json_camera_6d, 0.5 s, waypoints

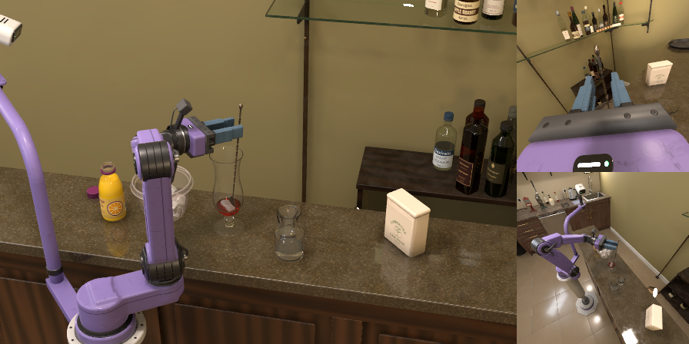R -57 -100 1805, 86 -21 46, 51 46 -73, 31. Camera 1167, -2 -84 -54
{"arm": {"position": [-0.057, -0.100, 1.805], "rotation": [0.059, -0.863, -0.502, 0.506, 0.459, -0.730], "gripper": 0.031}}

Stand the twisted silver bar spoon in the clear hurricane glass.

{"arm": {"position": [-0.110, -0.111, 1.761], "rotation": [0.060, -0.863, -0.501, 0.507, 0.459, -0.730], "gripper": 0.031}}
